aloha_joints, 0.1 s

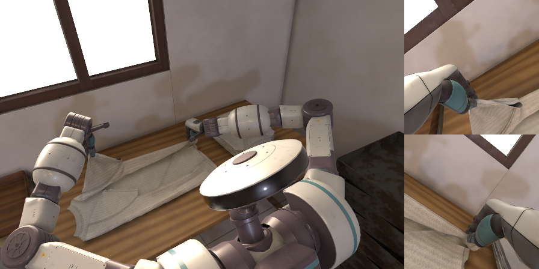R joints 137 52 -111 104 35 -50 80, 905 -233 71, 36 0 -93, 93 0 36, 0, tips 20 49 154, 31 62 155, 5 60 154. L joints 117 42 -63 85 57 -80 38, 938 254 169, 2 0 -100, -100 -2 -2, 0, tips 23 -50 153, 31 -62 155, 8 -60 154. Torso joints 280. Base. Camera -186 318 962, 71 -40 -58, -52 -86 -3
[2.044, 0.738, -1.101, 1.477, 1.001, -1.396, 0.664, 0.00, 0.023, -0.050, 0.153, 0.031, -0.062, 0.155, 0.008, -0.060, 0.154, 2.397, 0.900, -1.937, 1.819, 0.603, -0.871, 1.403, 0.00, 0.020, 0.049, 0.154, 0.031, 0.062, 0.155, 0.005, 0.060, 0.154, 0.280, 0.000, 0.000, 0.000]

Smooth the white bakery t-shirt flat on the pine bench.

[2.045, 0.721, -1.103, 1.445, 0.996, -1.398, 0.655, 0.00, 0.025, -0.082, 0.138, 0.028, -0.040, 0.144, 0.007, -0.050, 0.149, 2.400, 0.898, -1.937, 1.815, 0.619, -0.870, 1.394, 0.00, 0.026, 0.084, 0.139, 0.028, 0.039, 0.144, 0.007, 0.051, 0.149, 0.280, 0.000, 0.000, 0.000]
